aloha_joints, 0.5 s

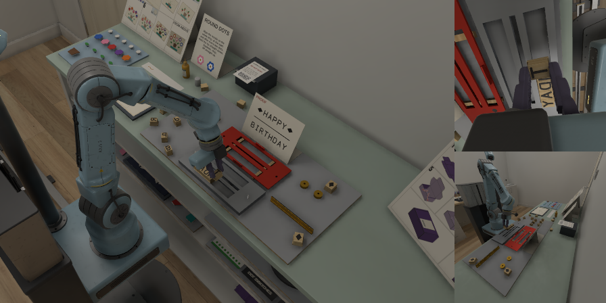R joints -9 3 -25 131 -36 50 78, 372 -140 76, 1 -31 -95, -100 -1 -1, 22. Torso joints 342. Camera -190 -774 1087, 46 49 -74, 73 -68 0
[-0.164, 0.060, -0.437, 2.284, -0.634, 0.872, 1.356, 0.31, 0.342]

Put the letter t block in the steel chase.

[-0.162, 0.091, -0.439, 2.278, -0.645, 0.895, 1.349, 0.18, 0.342]
